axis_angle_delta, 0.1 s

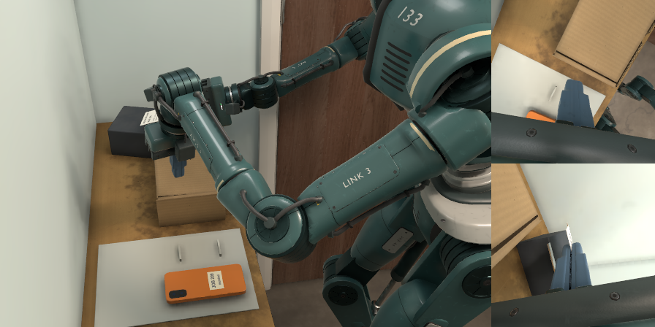R 543 -258 891, 97 15 -18, 19 -1 98, 0. L 496 12 924, 11 -23 -97, -89 -46 1, 0. Base. Camera 322 872 1571, 4 -81 -59, -100 -5 0

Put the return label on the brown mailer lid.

right position: -3.4 4.1 -0.1; rotation: 0.00 0.00 1.00 4.5; gripper: 0.0
left position: 0.0 0.0 0.0; gripper: 0.0
base: 0.0 0.0 0.0
